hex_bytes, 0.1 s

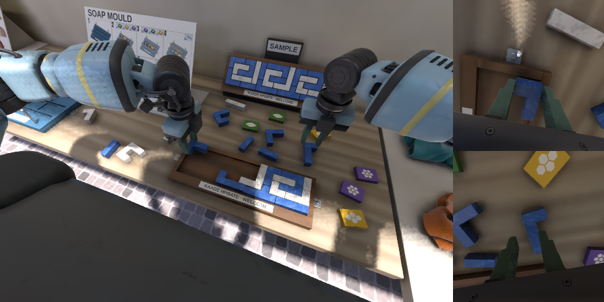R 243 402 341, 1 100 0, 96 -1 -29, 30. L -108 417 340, 0 100 0, 35 -1 94, 39. Base. Head 21 53. Camera 1326, 0 80 60, 100 0 0

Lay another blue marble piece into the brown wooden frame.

81281D8017FD8037CBB90800800800800800800BD6800800800800800
